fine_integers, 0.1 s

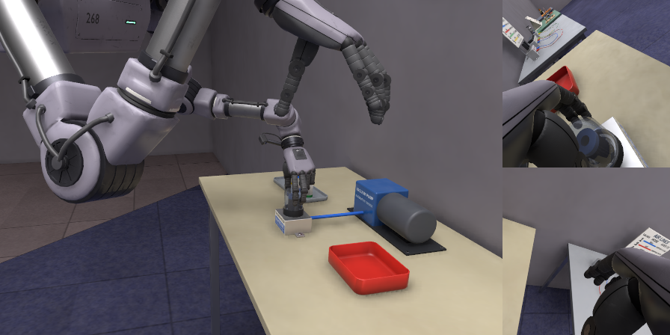R 505 -196 1279, 0 0 -100, 100 0 0, 96, tips 15 -12 123, 26 105 124, 5 106 125, -16 106 122, -40 102 103. L 374 373 948, 0 0 -100, -50 87 0, 62, tips 15 -8 125, 24 -86 126, 5 -84 125, -11 -40 66, -27 -38 60. Base. Camera 548 -719 1354, -25 93 -28, 96 27 1
50476,-19606,127946,-22167,-22232,-54,9600,1502,-1203,12307,2592,10542,12444,500,10633,12533,-1610,10618,12174,-3972,10202,10319,37438,37318,94780,8130,-30306,39,6216,1511,-808,12462,2408,-8635,12552,500,-8413,12532,-1131,-4015,6613,-2703,-3753,5958,0,0,0

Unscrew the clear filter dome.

50474,-19610,127943,-22166,-22233,-57,9600,1499,-1201,12307,2591,10539,12445,500,10631,12533,-1610,10615,12175,-3972,10200,10320,37458,37326,94570,8144,-30320,10,4666,1511,-1708,12462,2308,-7635,12552,500,-7913,12533,-1130,-3997,6674,-2703,-3753,6036,-9,3,0
